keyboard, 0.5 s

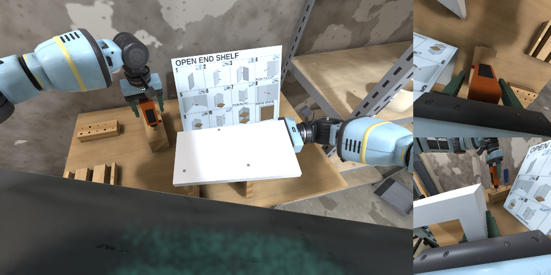R 163 483 361, -99 13 -2, -2 -2 100, 18. L -195 457 457, -2 100 0, -94 -2 -34, 72. Base. Head 9 53. Camera 626, 0 80 60, 100 0 0

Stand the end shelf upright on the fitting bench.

R> a37 r73 w1 l19 x17 L> a13 r84 s6
